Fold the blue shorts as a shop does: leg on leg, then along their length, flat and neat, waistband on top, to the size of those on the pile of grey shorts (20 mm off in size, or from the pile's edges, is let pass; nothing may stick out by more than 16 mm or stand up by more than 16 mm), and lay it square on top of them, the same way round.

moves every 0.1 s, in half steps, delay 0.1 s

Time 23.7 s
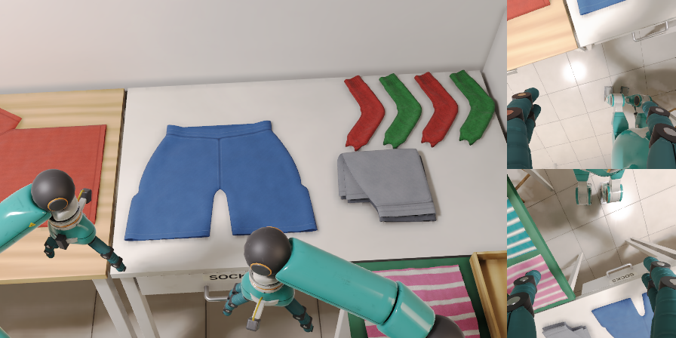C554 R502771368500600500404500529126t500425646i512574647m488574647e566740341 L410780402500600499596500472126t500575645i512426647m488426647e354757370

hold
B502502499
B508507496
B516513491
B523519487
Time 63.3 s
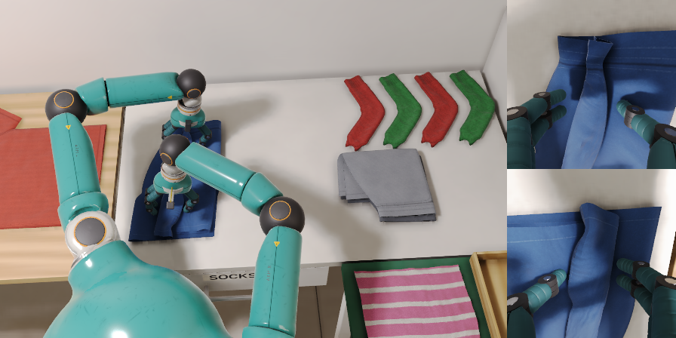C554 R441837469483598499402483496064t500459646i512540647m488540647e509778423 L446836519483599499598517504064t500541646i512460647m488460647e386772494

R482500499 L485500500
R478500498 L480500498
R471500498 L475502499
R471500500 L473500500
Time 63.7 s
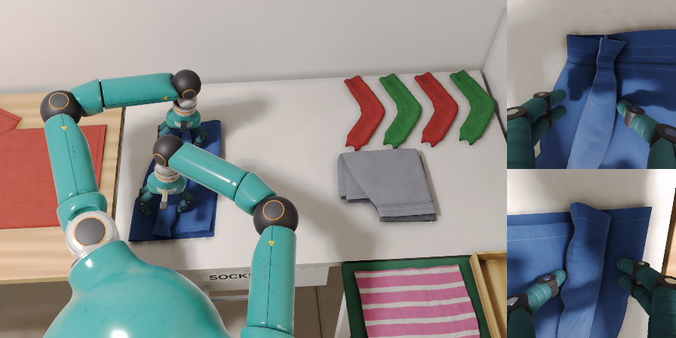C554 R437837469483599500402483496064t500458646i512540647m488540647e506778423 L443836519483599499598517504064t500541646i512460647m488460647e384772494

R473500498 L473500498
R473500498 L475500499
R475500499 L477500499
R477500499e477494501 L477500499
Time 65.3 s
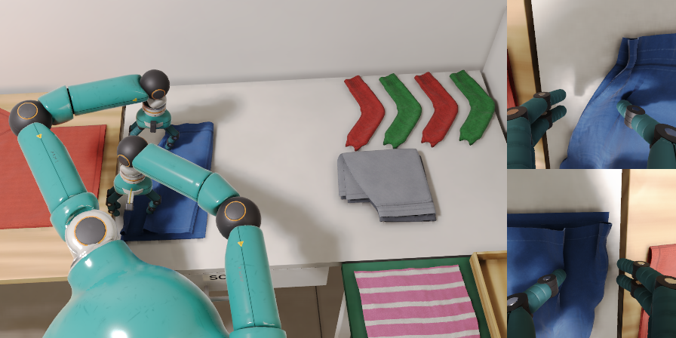C554 R417836468483599500402483496065t500458646i512540647m488540647e486778423 L423835518483599499598517504065t500542646i512460647m488460647e367772486

R484496499 L484496499
R485496500 L485496500
R485494500 L485496500
R485494500 L485496500
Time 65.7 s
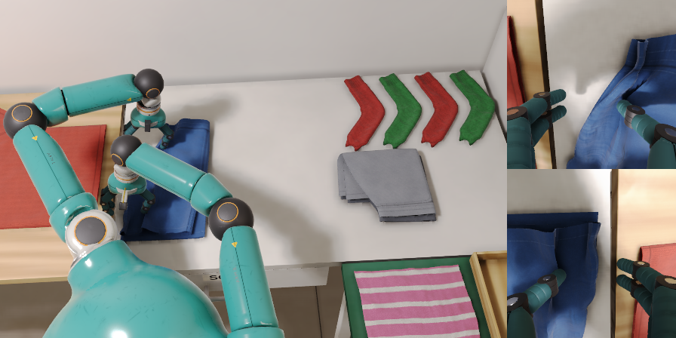C554 R414835468483598500402483496065t500458646i512540647m488540647e482778422 L420834518483599499598517504065t500542646i512460647m488460647e365772484

R488496498 L488496498
R490496499 L488498498
R490496499 L490498499
R490498499 L492496500
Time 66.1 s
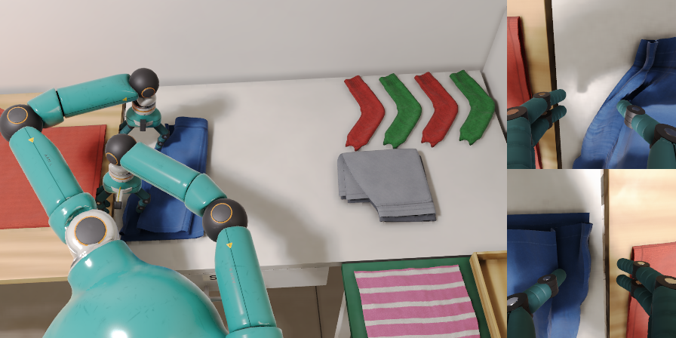C554 R411834468483598500402483496065t500458646i512540647m488540647e480778422 L417834518483599499598517505065t500542646i512460647m488460647e363772482

L496498501
hold
hold
hold
R500500500498500499500
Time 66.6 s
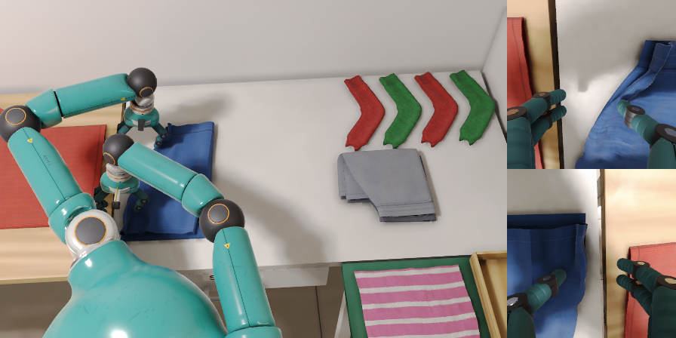C554 R410834468483598500402483496065t500458646i512540647m488540647e479778421 L417833518483599499598517504065t500542646i512460647m488460647e362772482

hold
R502494499t500502500i500499500m500499500 L502498501
R510484495t500505500i500496500m500496500 L504494501
R519476491501500498500t500501500i500499500m500499500 L508492502
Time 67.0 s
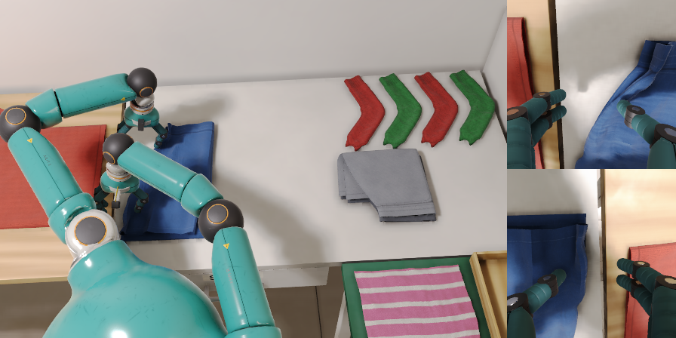C554 R411833467483599499402483496063t500459646i512540647m488540647e480777421 L417833518483599499598517504065t500542646i512460647m488460647e363772482

R522472490t500506500i500495500m500495500e527472500 L508492502
R524468488t500502500i500497500m500498500 L507492504
R527468487499500498500t500504500i500497500m500497500 L509490505
R529470488499500498500i500498500m500498500 L511490505
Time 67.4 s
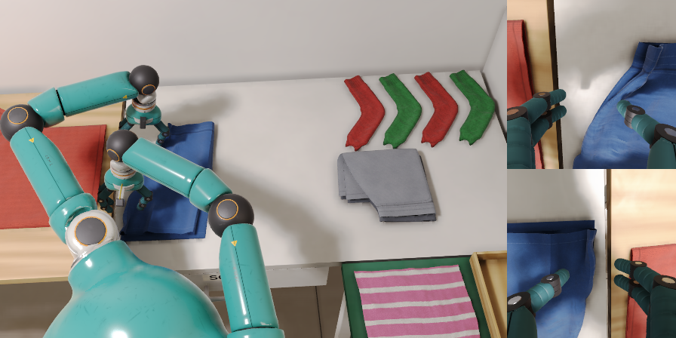C554 R416827465484599499401484496055t500464646i512536647m488536647e486772422 L419831519483599499598517504065t500542646i512460647m488460647e364772483

R531472488t500504500i500497500m500497500 L509492505
R533476489501498498500t500502500 L509494505
R535482487499496496500t500504499i500497499m500497499 L510496507
R539486489499496496500t500508498i500494499m500493499 L512496508
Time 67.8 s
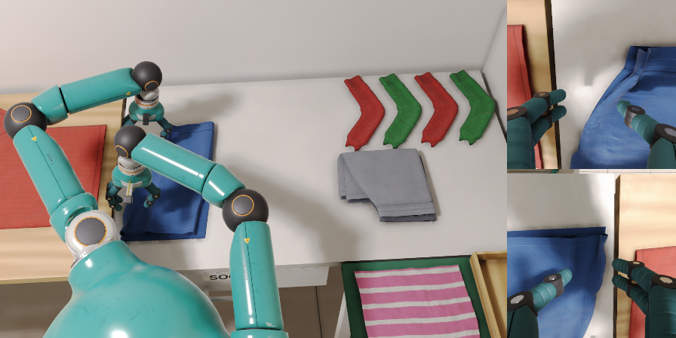C554 R423821462486599499401486495050t500467646i512533647m488534647e494768421 L421830520483599499598517504065t500542646i512460647m488460647e366772485

R541490487501494498500t500502500i500499500m500499500 L512498508
R544490486501492496500t500505500i500495500m500496500 L514500510
R548488487499490496500t500500501i500500501m500500501e542486494 L516502511
R549488490499490496500t500506499i500495499m500495499 L516500511
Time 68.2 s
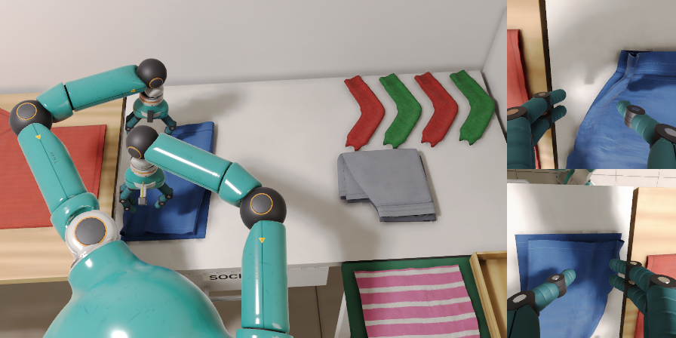C554 R432819459489599499401489490040t500472645i512529646m488530646e503766421 L424829522483599499598517504065t500542646i512460647m488460647e369772487

R552490488501492496500t500498500i500499500m500499500 L517500513
R554490487501492496500 L516500515
R556490487501490496500t500496501i500501501 L516502515e521492508
R558492488499490496500 L516502515
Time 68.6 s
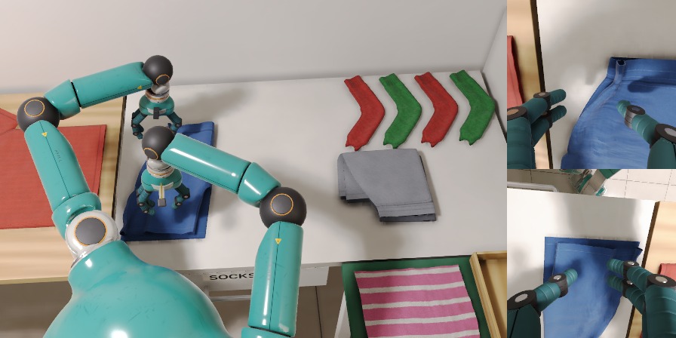C554 R444816457491600499402491483039t500472645i512528646m488528646e514765419 L427829525483599499598517504065t500542646i512460647m488460647e374771489

R560492489499490496500e548494485 L516500515
R560492489499490496500e549494483 L514502515
R562494489501490496500e551498482 L512502516
R564494490501490496500e552500480 L510504515
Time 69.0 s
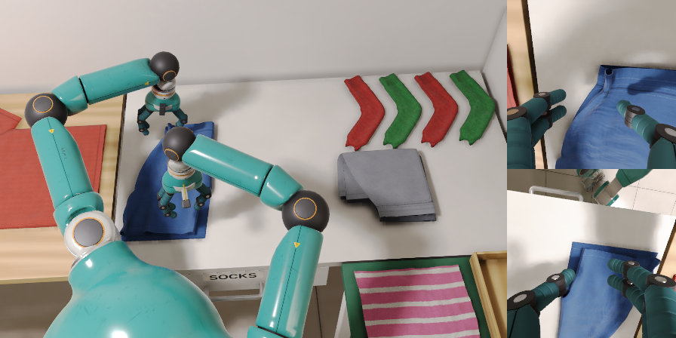C554 R457815454494600499403494475041t500470646i512528647m488528646e525764415 L431830529483599499598517504065t500542646i512460647m488460647e378770491

R564494490499490496500e548498479 L508504515
R564496490499490496500e546500478 L506506516
R563498492501490496500e547502476 L501510517
R563498492501490496500e545500474 L502516515
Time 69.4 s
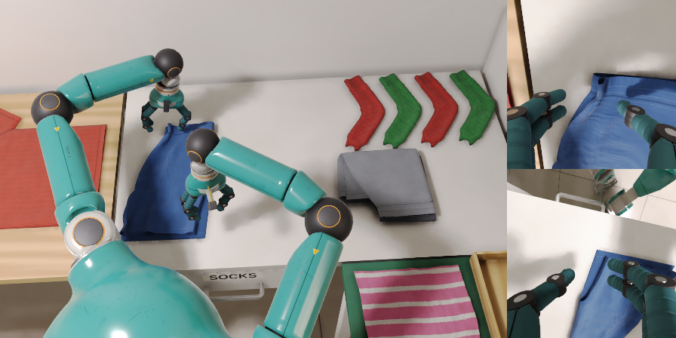C554 R471814451497600499405497468041t500470646i512528647m488528646e536764410 L432831532483599499598517504065t500542646i512460647m488460647e380771492

R563498492499490496500 L502516513
R563500492499490496500 L499514510
R562498494501490498500 L494508505
R561498493501490498500 L490502499
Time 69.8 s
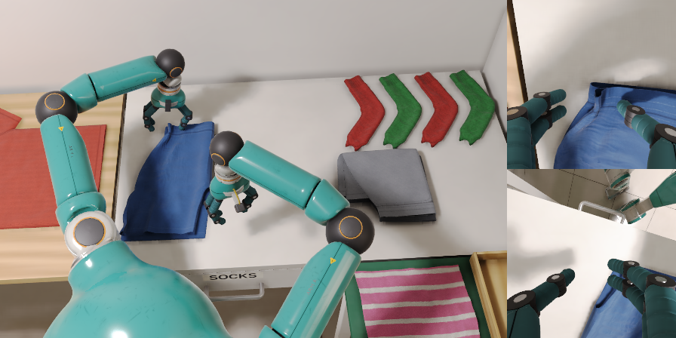C554 R485813450500600499408499461041t500470646i512528647m488528646e545765404 L432834535483599499598517504065t500542646i512460647m488460647e381772493

R562500494501490498500 L482500499
R560500495500490500500 L477502499
R560500495500490500500 L475502499
R560500495500488500500e532506470 L475500499
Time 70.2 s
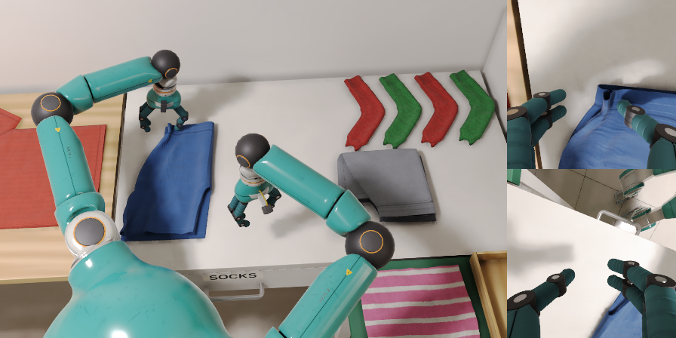C554 R497813448500600500411500455041t500470646i512528647m488528646e552767399 L429834534483599499598517504065t500542646i512460647m488460647e379772492

R560500495498490499500e531502467 L475500499
R558500494498490499500 L475500499
R556500496500490500500 L478500498
R555500498500490500500 L480498498499500502500
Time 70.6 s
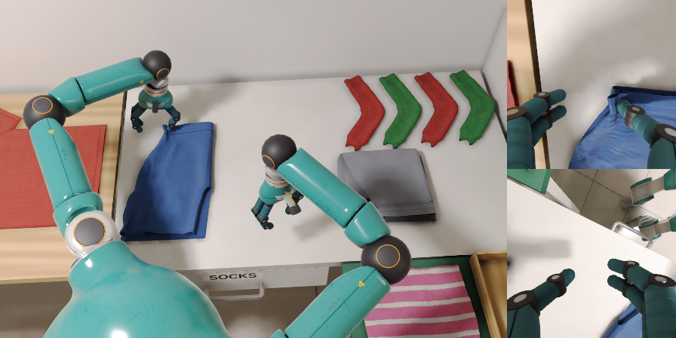C554 R512813447500600499415499447041t500470646i512528647m488528646e560769391 L423834534483599499598517504065t500542646i512460647m488460647e374772489

R555500498500492500500 L482498499
R553500497500492500500 L484498499
R551500496501490498500 L484498499
R551500496501492498500 L484496499
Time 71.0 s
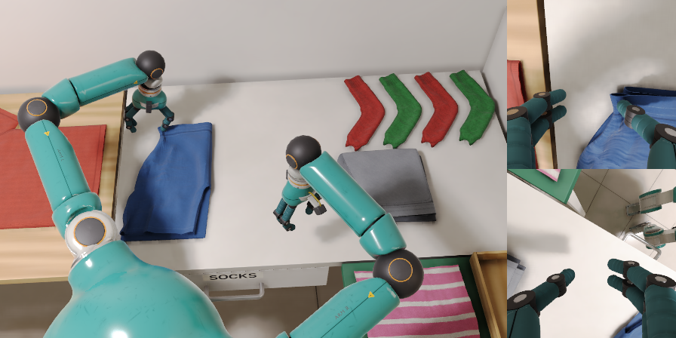C554 R524813446500600499419499441041t500470646i512528647m488528646e564771385 L419834534482598499598518504065t500542646i512460647m488460647e371772488

R549498498500492500500 L485496500
R546498499500492500500e513500477 L489494501
R544500499500492500500e510496480 L490492499
R542500498500494500500 L492490500
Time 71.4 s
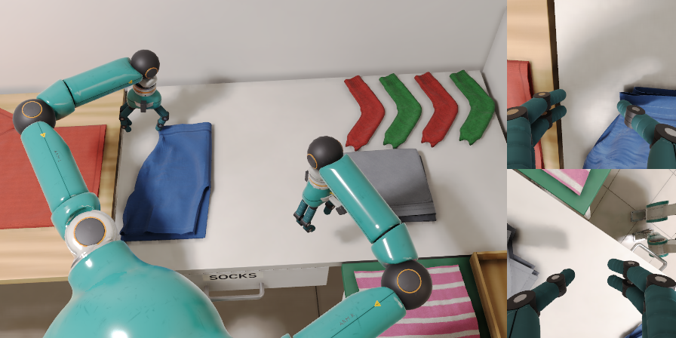C554 R533813446500600500423500437041t500470646i512528647m488528646e567771382 L416833534482598499598518504065t500542646i512460647m488460647e370772487

R542500500500494500500 L492490498
R539500501500494500500 L494488498
R535500500500494500500 L494488498
R532500499501494498500 L494488498
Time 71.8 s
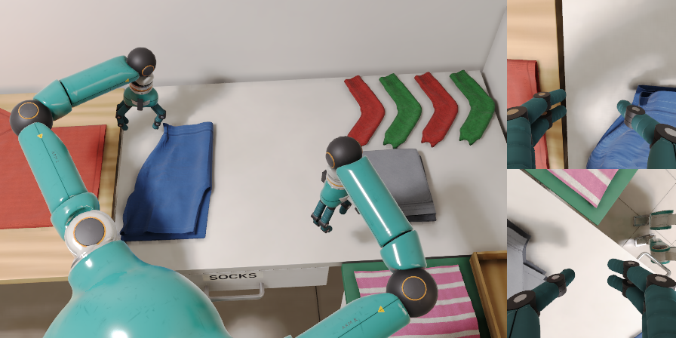C554 R543813445500600499426499432041t500470646i512528647m488528646e569772378 L415830533482598499598518504065t500542646i512460647m488460647e368772486

R530500498501494498500 L497488497
R523500499500496500500 L498490499
R513500500 L498496499
hold
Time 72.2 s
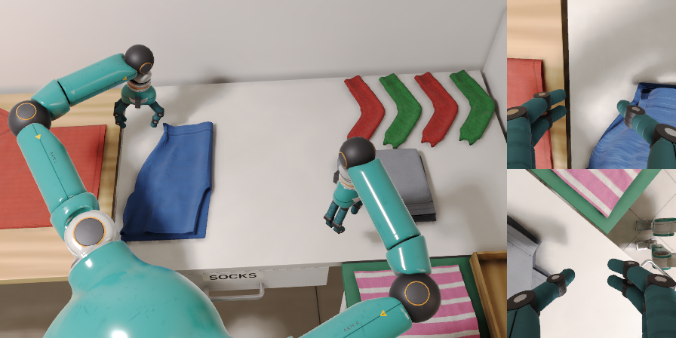C554 R549813445500600500429500430041t500470646i512528647m488528646e570773376 L414828533482598499598518504065t500542646i512460647m488460647e367772486

L500500500
hold
L502498501500498500500t500498500i500501500m500501500
L504496501501490498500t500495500i500504500m500504500
